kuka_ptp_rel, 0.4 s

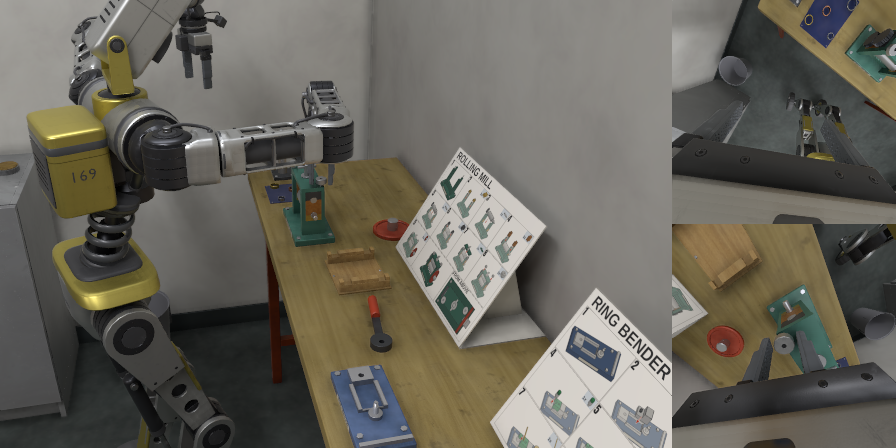R joints 90 15 -91 80 -90 89 -168, 482 -25 162, 0 1 -100, -80 60 1, 35. L joints 126 74 -95 112 -69 113 -138, 339 342 342, 0 0 -100, 0 -100 0, 110. Torso joints 442. Base. Camera -307 -1277 815, 49 74 -46, 83 -55 1

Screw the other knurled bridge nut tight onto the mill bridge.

R: PTP_REL {A1 -0.03, A2 0.06, A3 0.03, A4 0.18, A5 -0.17, A6 -0.06, A7 18.38}
R: GRIP(20.6)
